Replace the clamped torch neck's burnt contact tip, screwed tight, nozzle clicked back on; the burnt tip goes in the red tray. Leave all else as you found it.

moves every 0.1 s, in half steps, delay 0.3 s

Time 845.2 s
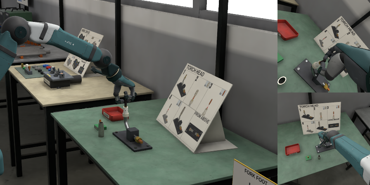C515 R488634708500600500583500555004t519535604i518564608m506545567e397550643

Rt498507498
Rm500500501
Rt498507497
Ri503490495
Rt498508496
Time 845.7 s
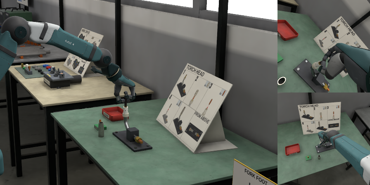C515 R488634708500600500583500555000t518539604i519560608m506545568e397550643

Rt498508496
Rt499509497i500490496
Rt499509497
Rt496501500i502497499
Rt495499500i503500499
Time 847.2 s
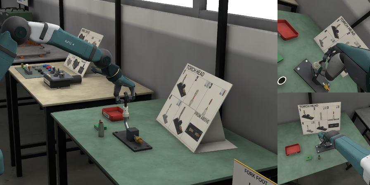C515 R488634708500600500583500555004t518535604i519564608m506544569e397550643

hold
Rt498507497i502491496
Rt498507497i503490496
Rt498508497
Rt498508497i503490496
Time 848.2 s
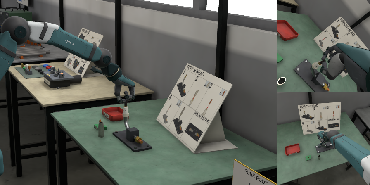C515 R488634708500600500583499555000t514541604i524559609m506544569e397550643

Rt496497500i503503499
Rt501495500i498505500
Rt508495500i493505500
Rt511496500i490504500
Rt509499500i493501500
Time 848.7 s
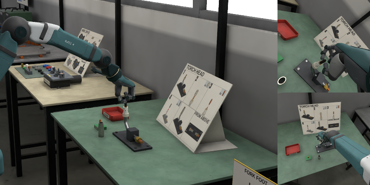C515 R488634708500600500583500555000t507540604i529558607m506544569e397550643

Rt505502499i497497499
Rt502507498i500492498
Rt500509497i501490497
Rt498507498i501491497
hold
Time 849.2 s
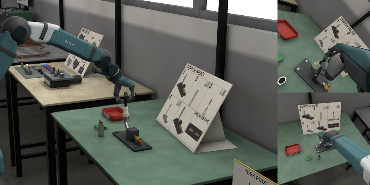C515 R488634708500600500583500555003t519536604i519562607m506544569e397550643

Rt498507497i502491496
Rt498507497i503491496
Ri503490496
Rt498508497
Rt498509497i501490496
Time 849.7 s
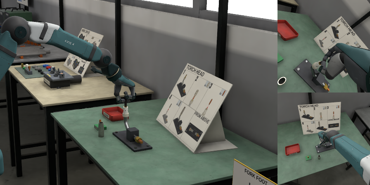C515 R488634708500600500583500555000t518540604i518560608m506544569e397550643

Ri501490495
Ri500489495
Rt496501500i502497499
Rt494498500i503500499
Rt495497500i503502499
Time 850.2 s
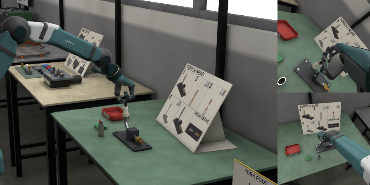C515 R488634708501600500583499555000t513541605i524559609m506544569e397550643

Rt499495500i500504500
Rt506496499i495505500
Rt510496499i491505500
Rt510497500i491503500
Rt506500500i495499500
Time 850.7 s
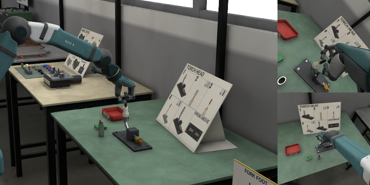C515 R488634708500600500583500555000t507539604i528559608m506544569e397550643

Rt503505499i499493498
Rt501509497i501490497
Rt499509497i502490496
hold
Rt498507497
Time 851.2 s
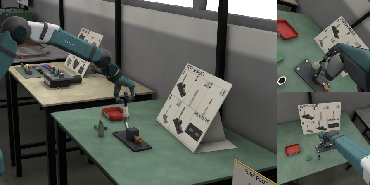C515 R488634708500600500583500555001t519536604i518561608m506544569e397550643

hold
Rt498507497i502490496
Rt498508497
Rt498508497i502490496
Rt498509496i501489495
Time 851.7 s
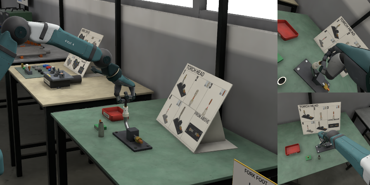C515 R488634708500600500583500555000t517540604i519560608m506544569e397550643

hold
Rt496501500i502496499
Rt496499500i503499499
Rt495498500i503501499
Rt498496500i502503499
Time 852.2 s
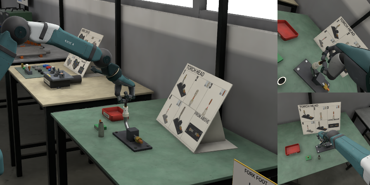C515 R488634708500600500583499555000t512541604i525558609m506544569e397550643

Rt503496500i497505500
Rt509496500i493505500
Rt511497500i490504500
Ri493501500
Rt504502499i497496499
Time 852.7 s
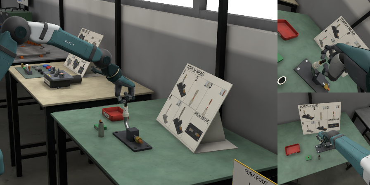C515 R488634708500600500583500555000t508538604i528560607m506544569e397550643

Rt501507498i500491498
Rt500510497i501489497
Rt499507498i502491497
Rt498507497
Ri502491496
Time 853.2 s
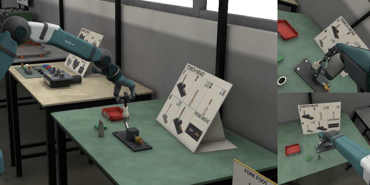C515 R488634708500600500583500555000t519538603i518560607m506544569e397550643

Rt498507496i502490495
Rt498507497i503490496
Rt498508497
Rt498509497i501490496
Ri499490495
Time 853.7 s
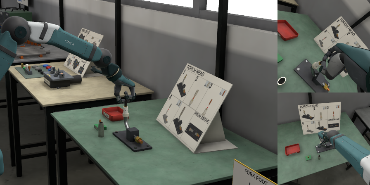C515 R488634708500600500583500555000t517540604i519560608m506544569e397550643

Rt500509496
Rt496500500i503497499
Rt494498500i504500499
Rt495497500i504501499
Rt501496500i500504500
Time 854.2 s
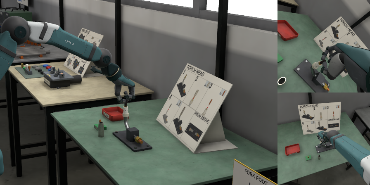C515 R488634708500600500583499555000t512541605i524559609m506544569e397550643

Rt507496500i495505500
Rt511496500i490505500
Rt509498499i491502499
Rt505501499i495498499
Rt502506498i500492498
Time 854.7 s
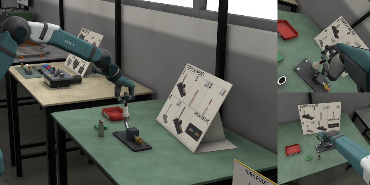C515 R488634708500600500583500555000t510537604i526561608m506544569e397550643

Rt501509497i502489497
Rt499508498
Ri501491497
Rt498507497
Rt498507497i502491496
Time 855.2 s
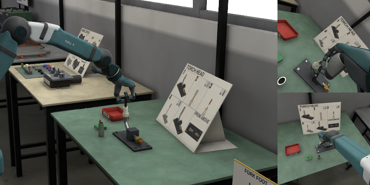C515 R488634708500600500583500555000t519539603i518560607m506544569e397550643

Rt497507496i503490495
Rt497508496i503490495
Ri502490495
Rt499509496i501489495
hold
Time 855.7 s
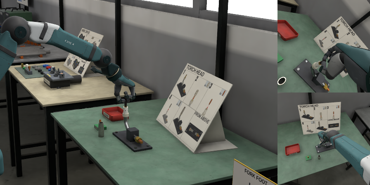C515 R488634708500600500583500555000t516540604i520560609m506544569e397550643

Rt497501500i502497499
Rt496499500i502500499
Rt495497500i502502500
Rt499496500i501504500
Rt504496500i496505500
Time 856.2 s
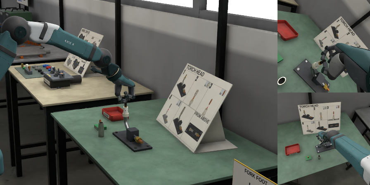C515 R488634708500600500583499555000t510542604i527556608m506544569e397550643

Rt510496500i492505500
Rt511497500i491504500
Rt507499500i494500500
Rt503504499i498495499
Rt501508497i501490497
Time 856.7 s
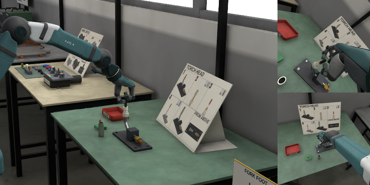C515 R488634708500600500583500555001t512537604i524562608m506544569e397550643

Rt500509497i501490497
Rt498506498i501491497
hold
Rt498507497i502491496
Ri503491495
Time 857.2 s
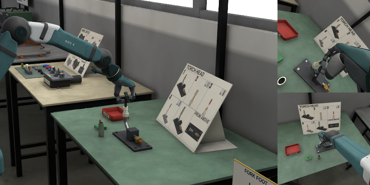C515 R488634708500600500583500555000t519539603i518560608m506544569e397550643

Rt498508496
Rt498508496i503490495
Rt498509497
Ri501489496
Rt500509497
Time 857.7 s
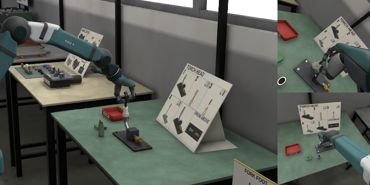C515 R488634708500600500583500555000t516540604i521560608m506544569e397550643

Rt496500500i502498499
Rt495497500i502502499
Rt497496500
Rt502495500i499505500
Rt507496500i493505500
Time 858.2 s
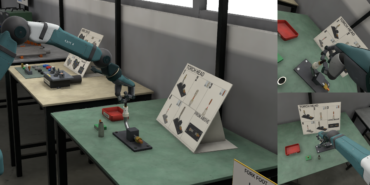C515 R488634708500600500583500555000t510542604i527556608m506544569e397550643

Rt511496500i490505500
Rt509498500i492502500
Rt505502499i497497499
Rt501507498i500491498
Rt500510497i501489497
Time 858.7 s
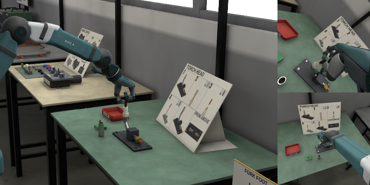C515 R488634708500600500583500555003t514536604i522563608m506544569e397550643

Rt499507498
Ri502491496
Rt498507497
Ri503491496
Rt498507496
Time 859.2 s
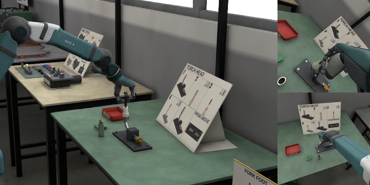C515 R488634708500600500583500555000t519539604i518560608m506544569e397550643

Rt498508496i503490495
Rt498508497
Rt498509497i500489496
hold
Rt497501500i502497499
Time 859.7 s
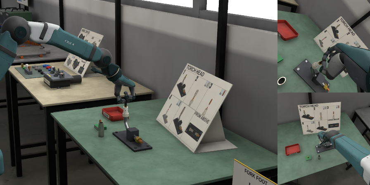C515 R488634708500600500583500555000t515540604i522560608m506544569e397550643

Rt495498500i503500499
Rt496497500i503502499
Rt499495500i500504500
Rt506495500i495505500
Rt510496500i491505500
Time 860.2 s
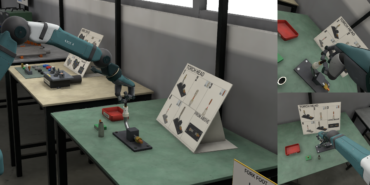C515 R488634708500600500583500555000t509542604i527557608m506544569e397550643

Rt510497500i491503500
Rt507500499i495499499
Rt503505498i499494498
Rt501509497i501490497
Rt499509497i502490497
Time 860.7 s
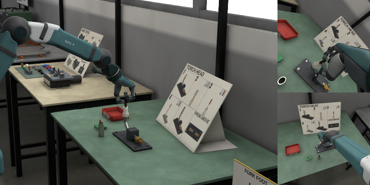C515 R488634708500600500583500555003t515536604i521563608m506544569e397550643

hold
Rt498507497
Rt498507497i502491496
Rt498507497i502490496
Rt498508497
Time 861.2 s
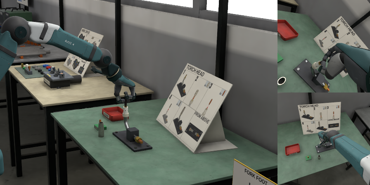C515 R488634708500600500583500555000t518539604i519560608m506544569e397550643

Ri501490496
Rt499509496i501490495
Ri500489495
Rt496502500i502497499
Rt495499500i502499499
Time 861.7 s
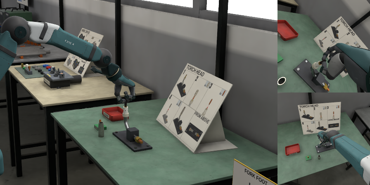C515 R488634708500600500583499555000t514540604i522559609m506544569e397550643

Rt495497500i503502499
Rt498496500i502503500
Rt503496500i497505500
Rt509496499i492505500
Rt511497500i490504500
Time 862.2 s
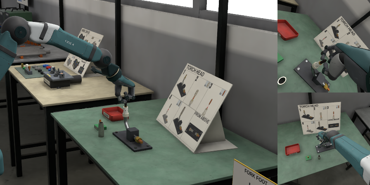C515 R488634708500600500583500555000t508540604i528557607m506544569e397550643

Rt508499500i493501500
Rt504503499i497495499
Rt501507498i500491498
Rt501509497i502489497
Rt499507498
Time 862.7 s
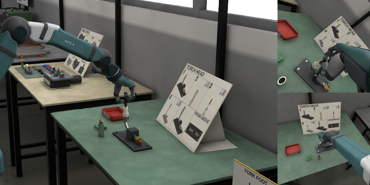C515 R488634708500600500583500555004t518535604i519564608m506544569e397550643

Rt498507497i502491496
hold
Rt498507496
Rt498508496i503490495
Rt497508497
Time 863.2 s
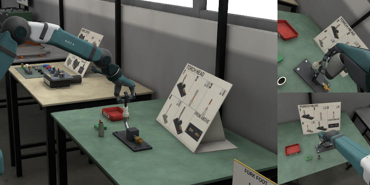C515 R488634708500600500583500555000t518539604i519560608m506544569e397550643

Rt498509497
Ri500489496
hold
Rt496500500i502497499
Rt495498500i503501499
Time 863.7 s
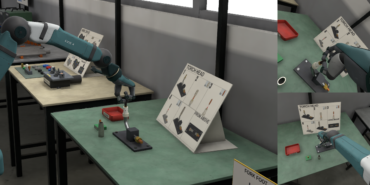C515 R488634708500600500583499555000t513541604i523559608m506544569e397550643

Rt496497500i503502499
Rt501496500i500505500
Rt507496500i494505500
Rt510496500i490505500
Rt509497500i491502500
